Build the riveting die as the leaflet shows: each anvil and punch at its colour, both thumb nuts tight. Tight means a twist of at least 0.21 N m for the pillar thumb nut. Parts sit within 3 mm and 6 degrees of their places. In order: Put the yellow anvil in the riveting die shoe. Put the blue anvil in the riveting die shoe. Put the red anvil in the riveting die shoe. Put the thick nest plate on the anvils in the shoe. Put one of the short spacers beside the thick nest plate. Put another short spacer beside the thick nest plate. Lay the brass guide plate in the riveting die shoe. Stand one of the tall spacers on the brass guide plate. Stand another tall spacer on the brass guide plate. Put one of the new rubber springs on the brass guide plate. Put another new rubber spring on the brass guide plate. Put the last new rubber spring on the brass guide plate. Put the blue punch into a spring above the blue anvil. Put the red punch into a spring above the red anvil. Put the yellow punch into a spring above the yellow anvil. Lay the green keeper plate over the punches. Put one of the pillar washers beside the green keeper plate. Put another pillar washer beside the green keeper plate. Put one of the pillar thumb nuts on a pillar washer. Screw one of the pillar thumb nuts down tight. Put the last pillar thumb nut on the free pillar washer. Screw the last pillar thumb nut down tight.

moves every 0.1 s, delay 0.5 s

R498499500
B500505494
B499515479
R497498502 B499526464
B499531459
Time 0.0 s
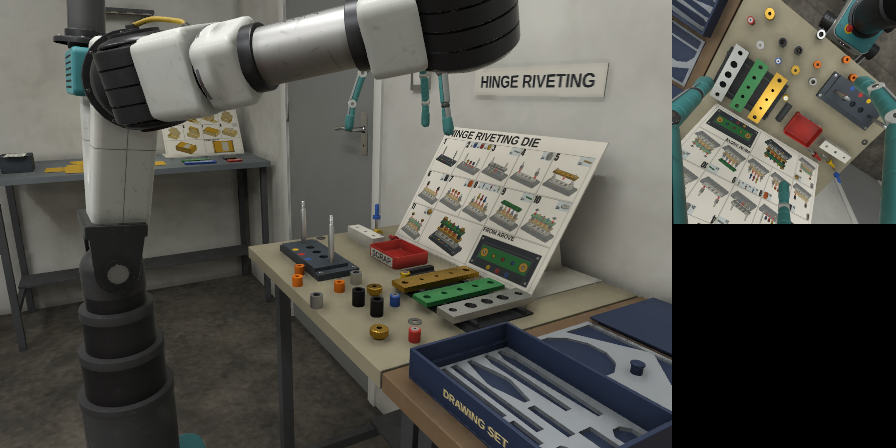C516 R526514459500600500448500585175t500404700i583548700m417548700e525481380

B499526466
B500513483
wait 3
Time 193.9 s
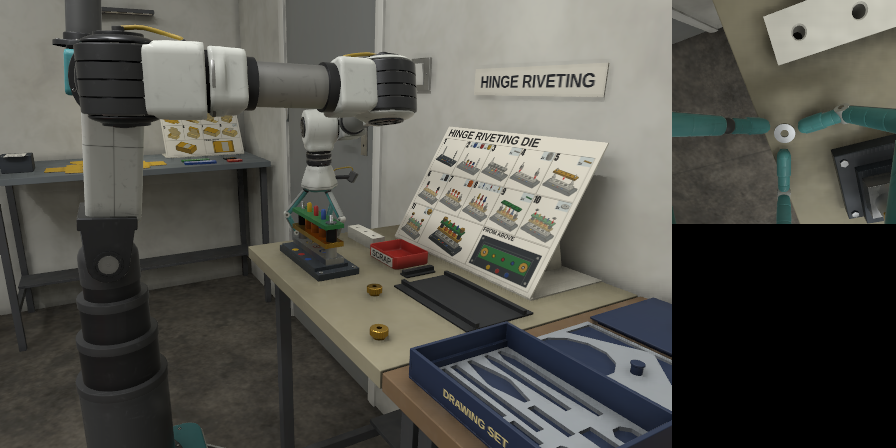C516 R486594538501600503465503407032t500477667i519511668m480511668e514500454

hold
Ri501500500
Ri500499500
Rt500505500i496497500m504498500
hold
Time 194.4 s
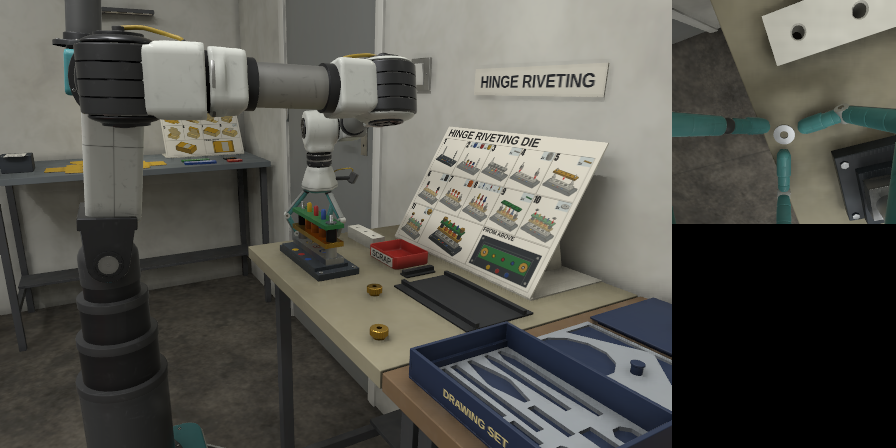C516 R486594538501600503465503407032t500477667i519511667m480511667e514500454

Rt500505500i496498500m504498500
Rt500505500i496498500m504498500
Rt500505500i496498500m504498500
Rt500505500i496498500m504498500
Rt500505500i496498500m504497500
Rt500505500i500500499m500500499
R499501501t500501499i498499498m502499498
Rt500503497i495496496m506496496
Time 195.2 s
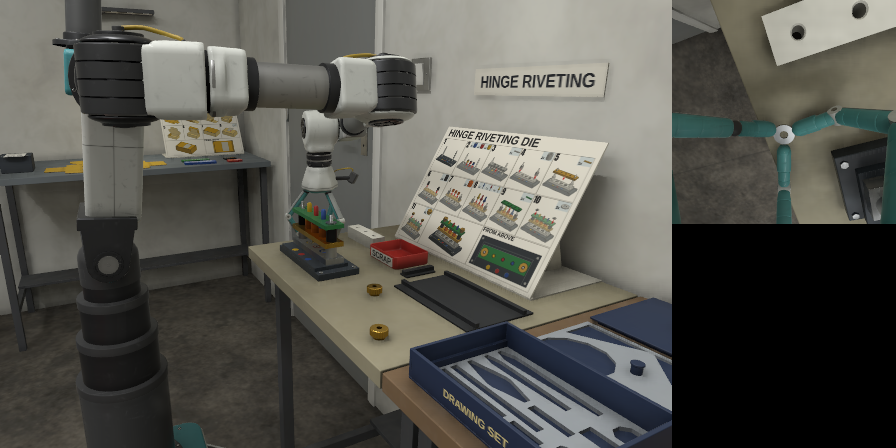C516 R486594538501600503465503407018t500485667i513507667m486508667e514500454

Ri494496497
hold
R499500500i494498498m506497498
hold
hold
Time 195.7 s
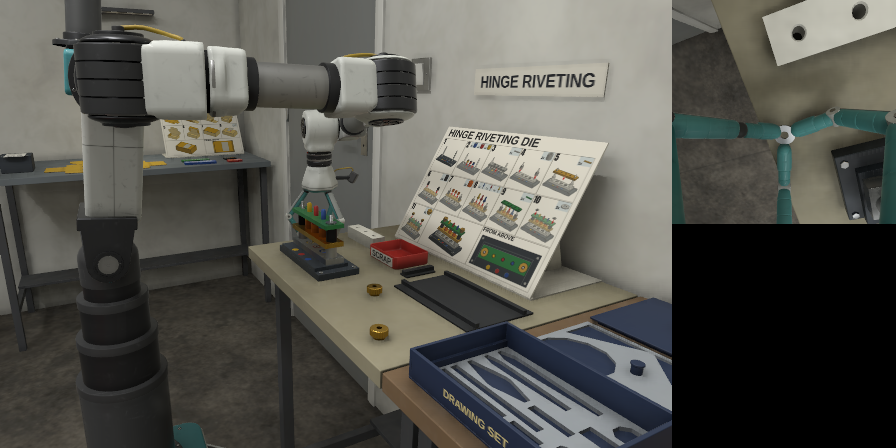C516 R486594538501600503465503407014t500489667i513507667m487508668e514500454

R499496500
R499491500
R498484500
R498476498
R496464492500497500500
R493453484500494500500m507498496
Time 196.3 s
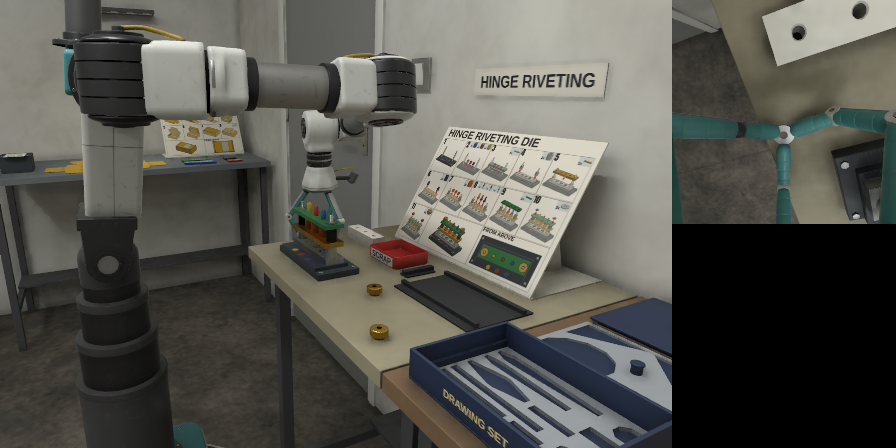C516 R486594538501600503465503407014t500489667i513507667m486507667e514500454

R489448474500490500500
R486449466499486500500
R485451460499484500500
R485453458499483500500
R485458458499482500500
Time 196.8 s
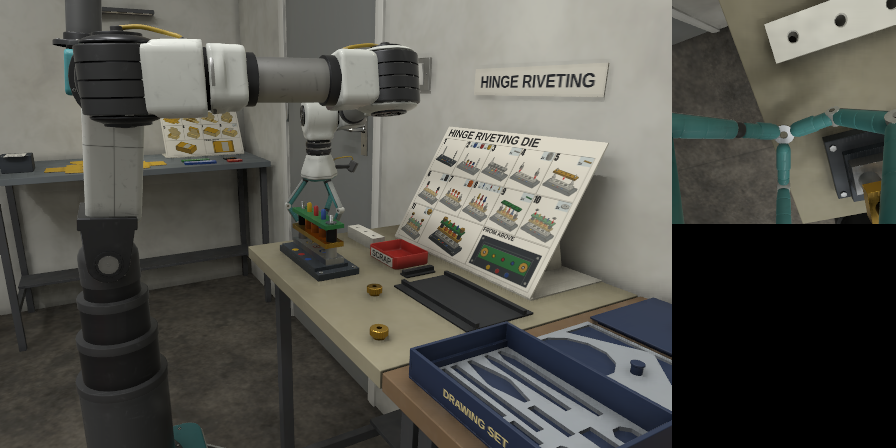C516 R486585537501600503466504406014t500489667i512507668m486507668e515496453

R486467461499482500500
R489486472499484500500
R493503483499488500500
R496509493499492500500
hold
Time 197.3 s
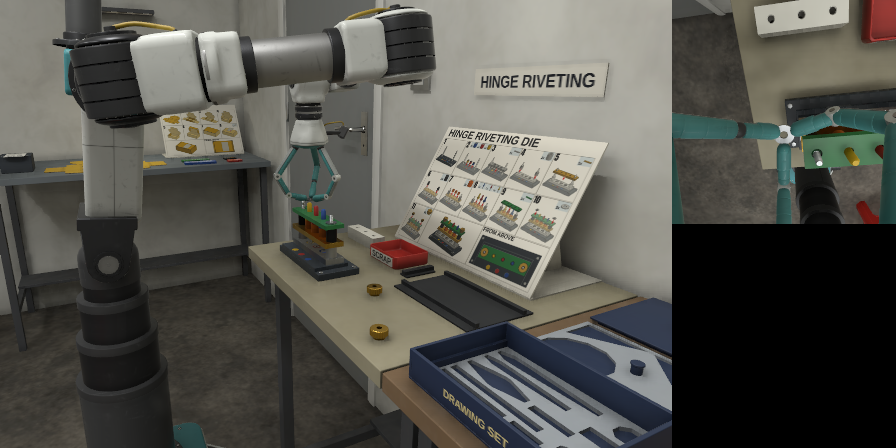C516 R480563520501600504488504401014t500489666i513507668m487508668e518483437

R498502500
hold
hold
hold
R499500500499500501500
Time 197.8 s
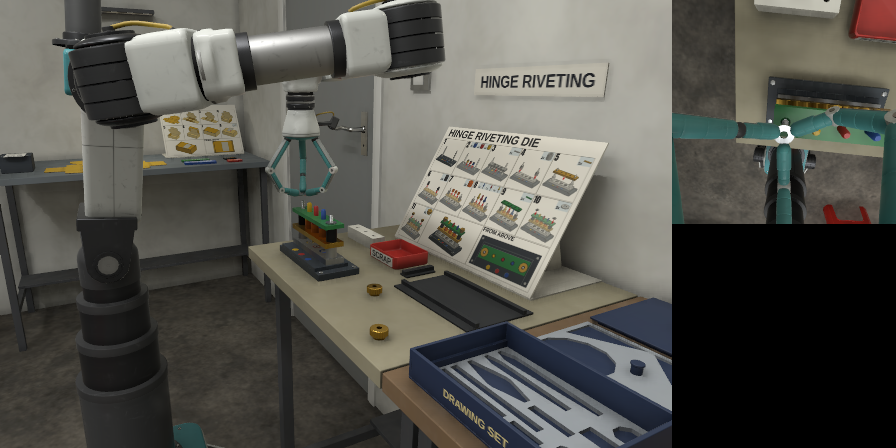C516 R478561512500600504505504400014t500489666i513507668m487508668e519483432

R499502500497500501500
R500504500496500501500
R499505501
R499505501t500502500i493498497
R499505500
R499505500
R499505500
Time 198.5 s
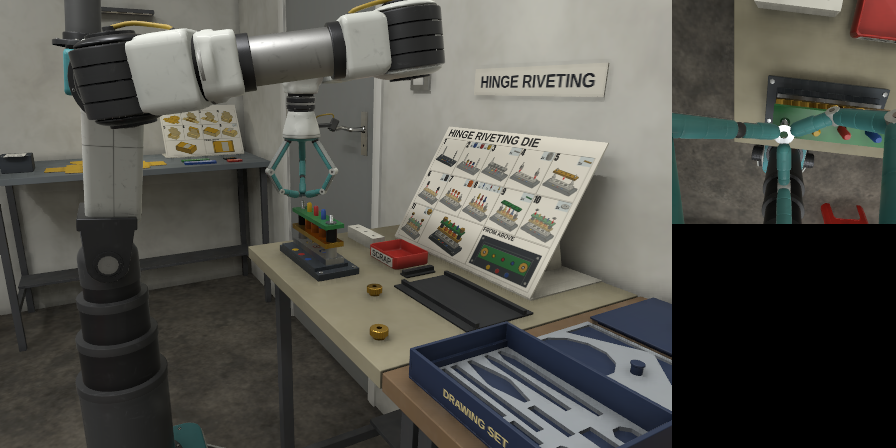C516 R478562512499600502505502400014t500489666i513507668m487508668e519483432

R499505501e501501497
R499506501e501501497
R499506501
R499506500
R499505500
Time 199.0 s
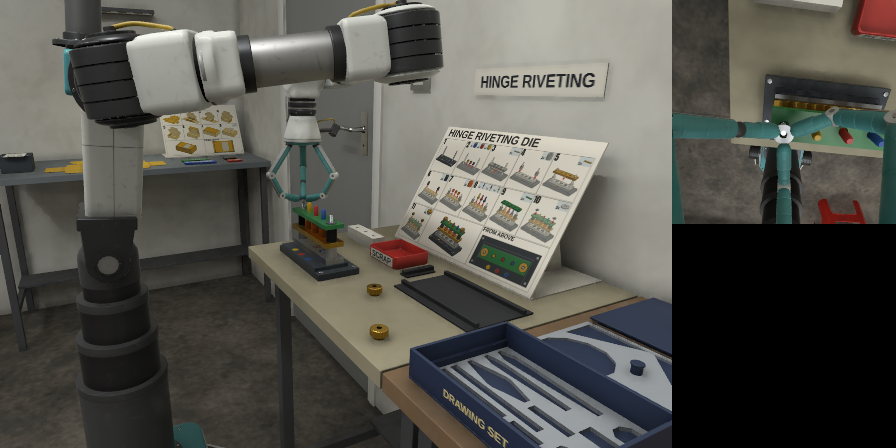C516 R478564512499600500506500400014t500488668i512507668m487507667e519485434

R498505500
Rt500502499i497498499m504499499
R498502501t500501500i500499500m500500501
Rt500499500i501500500m499500500
Rt500497500i502501499m498501499
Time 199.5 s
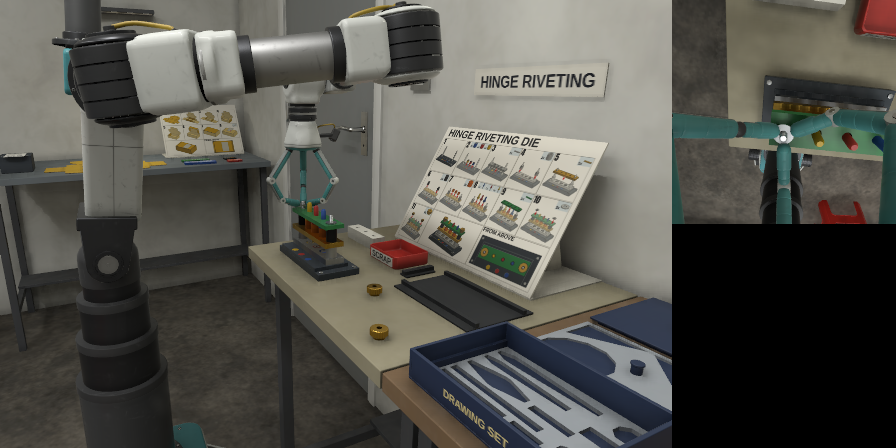C516 R478567512499600500505500400014t500488668i512507668m487507667e519485434

R499499500t500496501i502502500m497501500
Rt500496501i503502500m497502500
Rt500493501i503502500m497502500
Rt500493500i502501500m499501500
Rt500494500
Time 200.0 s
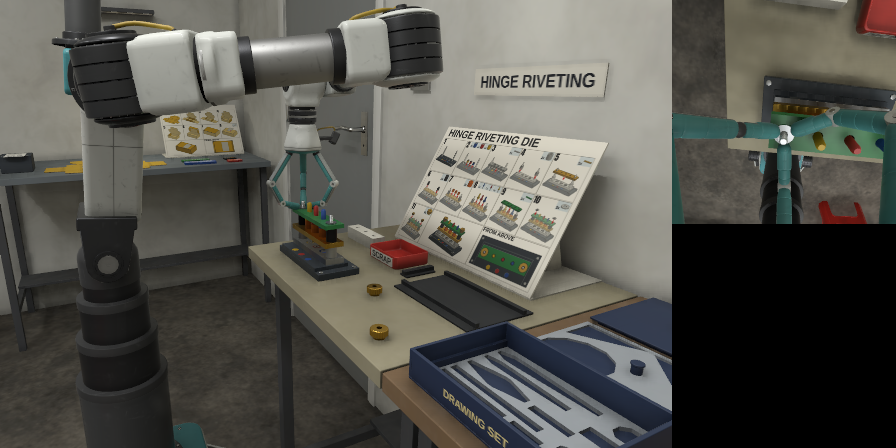C516 R478568512499600500505500400015t500488667i513507668m487508668e519486434

Rt500498500
R498495501t500502500
R498489501
R500481506
R502474516
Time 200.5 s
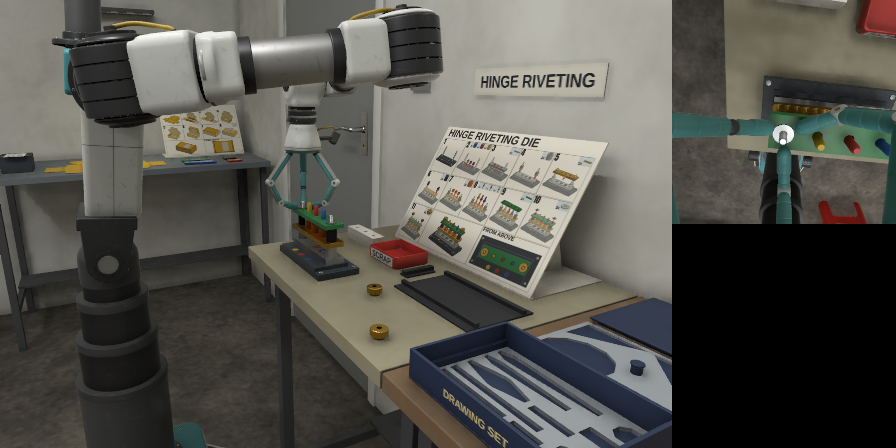C516 R478568512499600500505500400027t500479668i516510668m483510668e519486434

R505481527
R506499534
R506515531
R504522521
R501518510
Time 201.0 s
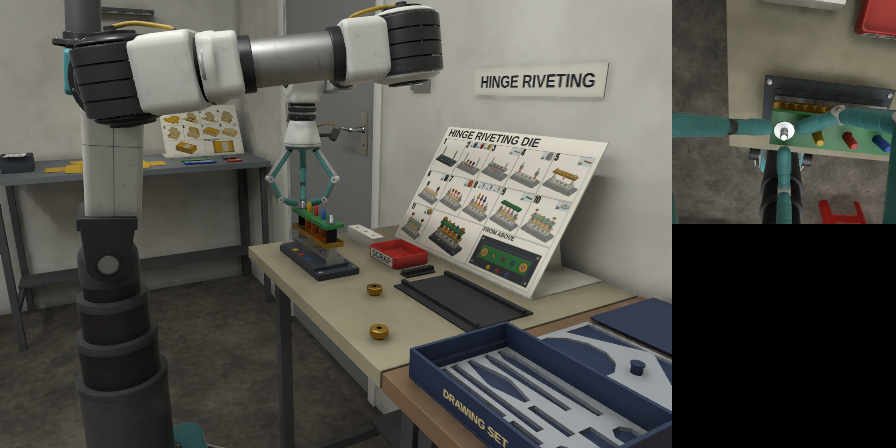C516 R478566512499600500505500400026t500480668i516510668m483510668e519485434

hold
hold
hold
hold
Ri501500500
